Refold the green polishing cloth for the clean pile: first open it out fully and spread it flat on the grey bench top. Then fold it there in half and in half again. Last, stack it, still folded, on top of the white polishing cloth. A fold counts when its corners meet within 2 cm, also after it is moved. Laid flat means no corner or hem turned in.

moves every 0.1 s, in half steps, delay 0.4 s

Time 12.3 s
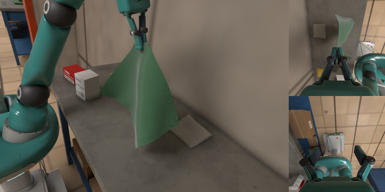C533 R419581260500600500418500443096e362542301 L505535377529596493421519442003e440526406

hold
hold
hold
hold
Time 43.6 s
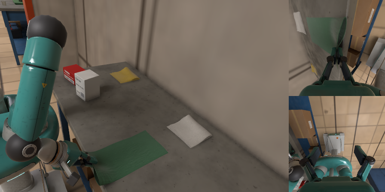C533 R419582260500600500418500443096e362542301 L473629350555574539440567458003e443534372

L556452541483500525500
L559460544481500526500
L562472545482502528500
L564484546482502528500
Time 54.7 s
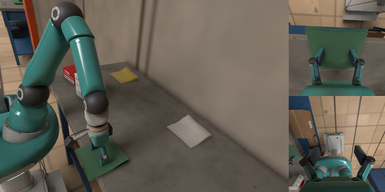C533 R418581260500600500418500443096e362542301 L476636361501600500443501582071e446529404

L489448485510460483500
L487470482511450475500
L487486480509446472500
L487492480507446471500
L487492482502446471500
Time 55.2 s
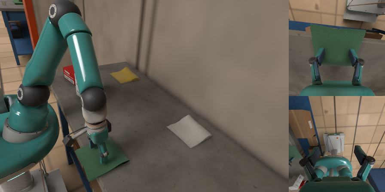C533 R419581260500600500418500443096e362543301 L476631360504600502435501576070e442527406

L486494482501446469500
L487498482498448466500
L487500480497450464500
L487500482494450463500
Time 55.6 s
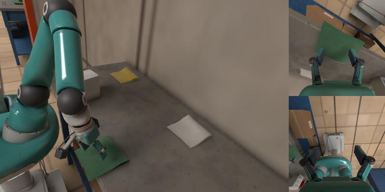C533 R419581260500600500418500443096e362542301 L473627356519597513414510551070e441527401

L487502482492450462500
L487504482489452461500
L487506482488454459500
L487510482488458457500
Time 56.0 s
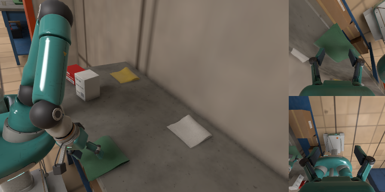C533 R419581260500600500418500443096e362542301 L470626351537589525407535511070e441527391

L487510482486462458500
L492506488490476474500
hold
hold
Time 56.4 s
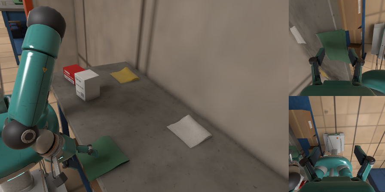C533 R419581260500600500418500443096e362542301 L468627347549580534421558481070e440531376

L499498503498500501500
hold
hold
L501514502
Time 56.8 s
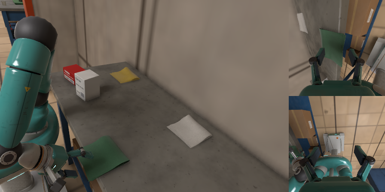C533 R419581260500600500418500443096e362542301 L466629344559569542443572460070e439534366

L502530505
L509536509
L515530513
L523520516
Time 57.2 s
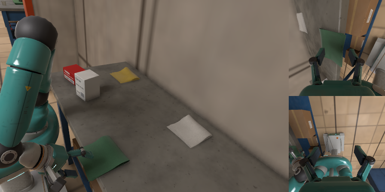C533 R419581260500600500418500443096e362542301 L466629344559570541443572460070e439534367

L526508519500500500486
L516498512
L503492503500500500464
L496488500
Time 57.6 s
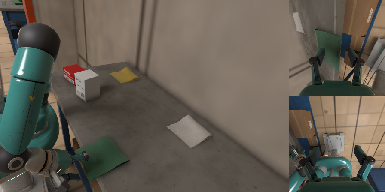C533 R419581260500600500418500443096e362542301 L468637346559570541443572460070e442537363

L496486500500500500460
L498486501500500500460
L500488500
hold
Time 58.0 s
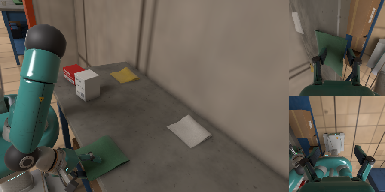C533 R419581260500600500418500443096e362542301 L472638348559570541443572460054e444538365

L497500499
hold
hold
L508464508
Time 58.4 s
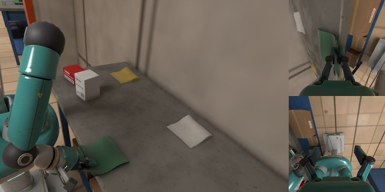C533 R418581260500600500418500443096e362542301 L471635348559569542443572460007e443536367

L521426517
L533410525
L542416530
L552424529
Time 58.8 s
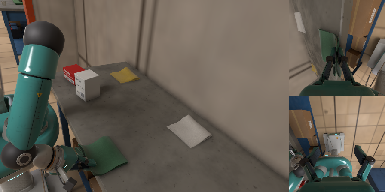C533 R418581260500600500418500443096e362542301 L471635348559569542444572460006e443536366

L562432531501498497500
L567436533
L570442534
L574448533502498499500
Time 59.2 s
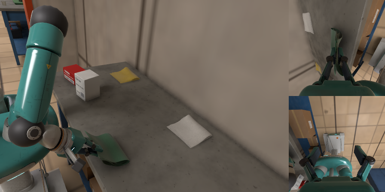C533 R418581260500600500418500443096e362543301 L478618352558570541442571460005e441529383

L578454533
L581460534499498498500
L582464536499498498500
L584472537
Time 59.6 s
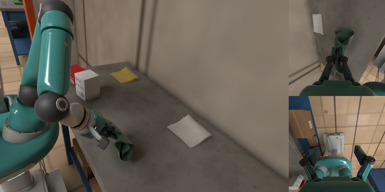C533 R419581260500600500418500443096e362542301 L492605360558570542443571459005e441527395

L585480539501498497500
L585488539
L585492539
L588494540501502497500
